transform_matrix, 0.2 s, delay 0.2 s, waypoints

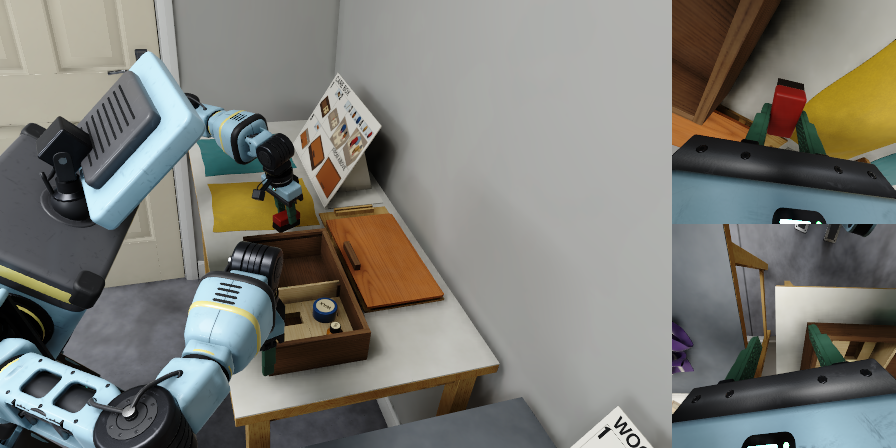R 463 -132 146, 1 0 -100, -48 87 0, 66. L 496 402 84, 15 13 -98, -64 77 0, 35. Base. Camera 520 -810 920, 7 81 -58, 100 -4 7
right matrix: -0.875 -0.485 0.007 0.463 -0.485 0.875 0.002 -0.132 -0.008 -0.001 -1.000 0.146; gripper: 0.066
left matrix: -0.751 -0.642 0.151 0.496 -0.629 0.767 0.127 0.402 -0.198 0.000 -0.980 0.084; gripper: 0.035
base: 0.000 0.000 0.000

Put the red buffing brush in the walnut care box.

right matrix: -0.875 -0.485 0.007 0.462 -0.485 0.875 0.003 -0.132 -0.008 -0.001 -1.000 0.146
left matrix: -0.806 -0.570 0.158 0.494 -0.558 0.821 0.119 0.342 -0.198 0.007 -0.980 0.144; gripper: 0.025
base: 0.001 0.001 0.000
